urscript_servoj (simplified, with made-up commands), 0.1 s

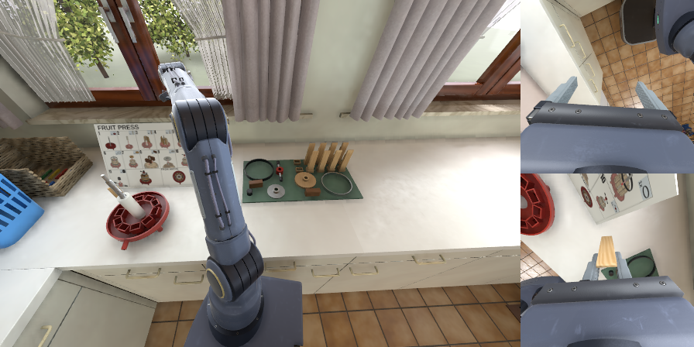R joints 36 17 -19 57 -6 91 -41, 323 -620 265, 0 0 -100, -23 -97 0, 27. L joints -17 21 12 59 -23 109 -82, 450 161 385, -1 0 -100, -97 26 1, 110. Torso joints 583. Base. Head -82 46. Camera -16 -81 663, 10 -69 -72, -99 -14 0
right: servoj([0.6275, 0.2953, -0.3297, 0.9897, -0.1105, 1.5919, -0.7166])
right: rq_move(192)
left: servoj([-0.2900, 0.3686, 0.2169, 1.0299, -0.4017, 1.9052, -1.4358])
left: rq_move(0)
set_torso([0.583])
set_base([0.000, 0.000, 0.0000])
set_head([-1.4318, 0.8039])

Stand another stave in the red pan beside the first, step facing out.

right: servoj([0.5617, 0.3075, -0.2424, 1.0136, -0.1731, 1.5832, -1.0290])
right: rq_move(255)
set_head([-1.4297, 0.8038])
